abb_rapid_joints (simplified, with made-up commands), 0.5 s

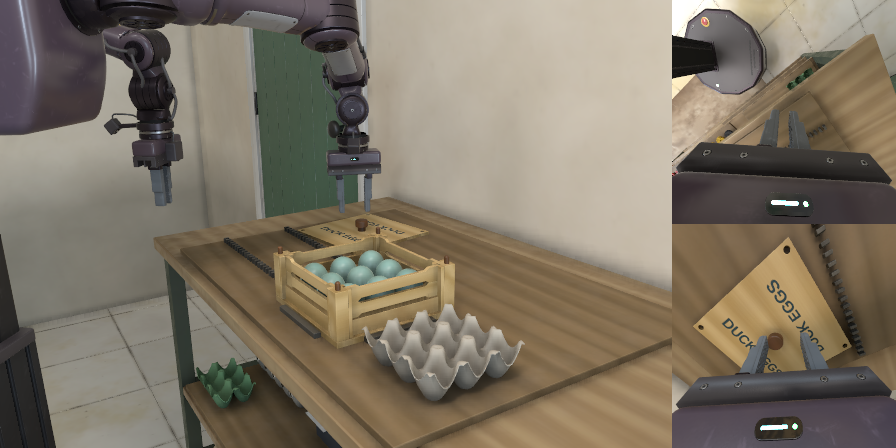R joints 79 45 -101 53 -70 6 84, 569 -395 81, 0 0 -100, -26 96 0, 44. L joints 95 0 -111 93 -70 4 90, 397 -41 136, 0 0 -100, 100 -4 0, 13. Torso joints 849. Base. Camera -713 -608 416, 94 19 -28, 19 -98 -3
T_ROB_R: MoveAbsJ [79.1,44.7,-100.8,52.8,-70.2,5.6,84.5], v10, fine, tool0;
T_ROB_R: g_MoveTo 43.9;
T_ROB_L: MoveAbsJ [95.3,0.4,-111.0,93.0,-69.8,3.9,90.0], v10, fine, tool0;
T_ROB_L: g_MoveTo 12.9;
Set_torso [848.7];
Set_base [0.0,0.0,0.0];

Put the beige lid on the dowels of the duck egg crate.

T_ROB_R: MoveAbsJ [77.1,39.0,-99.3,40.1,-70.3,7.5,90.9], v150, fine, tool0;
T_ROB_L: MoveAbsJ [95.3,0.4,-111.0,93.1,-69.8,3.9,90.0], v10, fine, tool0;
